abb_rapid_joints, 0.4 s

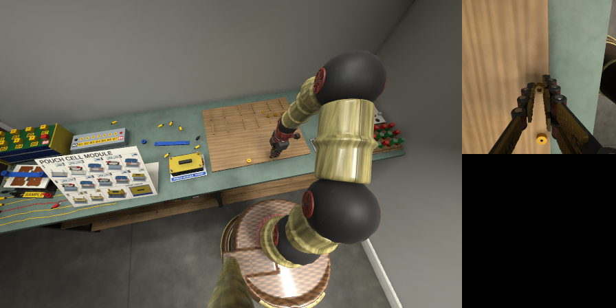R joints 13 11 46 102 1 20 -110, 463 -95 58, 0 0 -100, -99 -10 0, 12. Torso joints 272. Camera 41 184 943, 45 -4 -89, -9 -100 0
MoveAbsJ [12.7,10.9,46.0,102.4,0.9,20.2,-109.5], vmax, fine, tool0;
g_MoveTo 12.2;
Set_torso [271.5];

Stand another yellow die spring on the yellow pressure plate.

MoveAbsJ [4.2,5.0,43.9,106.7,0.6,24.1,-100.8], vmax, fine, tool0;
g_MoveTo 7.7;
